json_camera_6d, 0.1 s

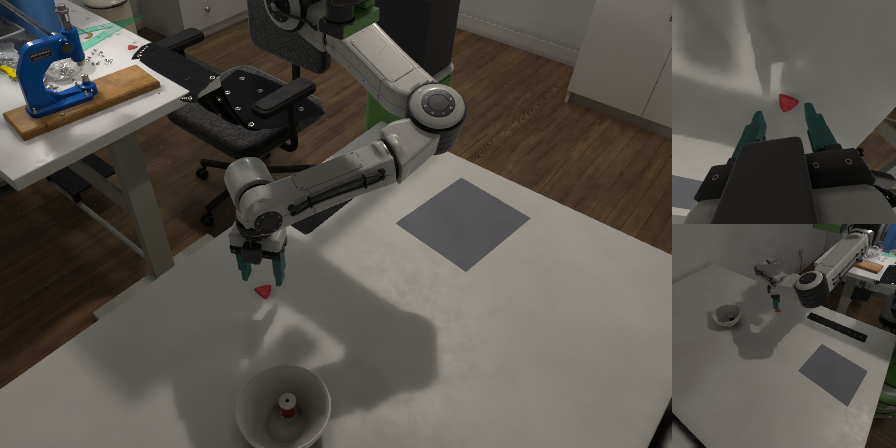R -141 98 1094, 0 73 69, -98 -14 16, 57. Camera 1690, 0 -72 -70
{"arm": {"position": [-0.141, 0.098, 1.094], "rotation": [-0.211, 0.674, -0.708, -0.978, -0.142, 0.156], "gripper": 0.057}}

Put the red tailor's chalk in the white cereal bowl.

{"arm": {"position": [-0.143, 0.108, 1.113], "rotation": [-0.211, 0.677, -0.705, -0.978, -0.143, 0.155], "gripper": 0.057}}
